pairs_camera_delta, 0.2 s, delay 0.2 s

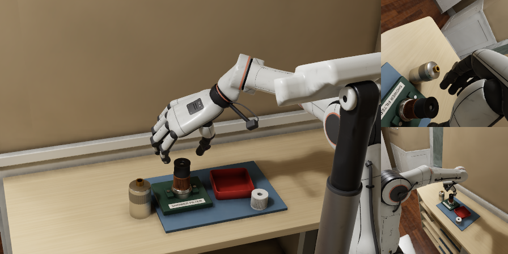R -19 68 1679, -14 62 77, -95 14 -28, 73, tips 22 19 177, 30 113 178, 5 114 178, -18 114 173, -39 116 155. Base. Camera 1095, 3 -86 -52

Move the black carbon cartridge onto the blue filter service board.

position x=+0 y=+5 z=+5 rotation rx=-0.1 ry=+0.1 rz=-0.3 grip=-6 thumb thumb_x=+0 thumb_y=+5 thumb_z=+0 index index_x=+0 index_y=-3 index_z=+0 middle middle_x=+0 middle_y=-3 middle_z=+0 ring ring_x=+0 ring_y=-3 ring_z=+0 little little_x=+0 little_y=-4 little_z=+0 | base forward=+0 left=+0 turn_left=+0.0
